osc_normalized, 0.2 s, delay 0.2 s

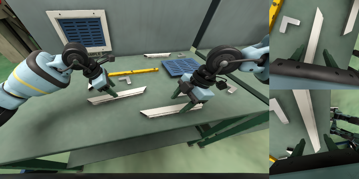R 434 -190 75, -5 25 -97, -98 -20 0, 64. L 515 103 77, 13 -40 -91, -95 -31 0, 64. Base. Head 0 47. Camera 212 0 402, 68 0 -73, 0 -100 0

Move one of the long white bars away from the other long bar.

[0.000, 0.000, 0.000, 0.000, 0.000, 0.000, -0.16, 0.001, -0.001, -0.040, 0.000, 0.000, 0.000, -0.16, 0.000, 0.000, 0.000, 0.000, 0.000]
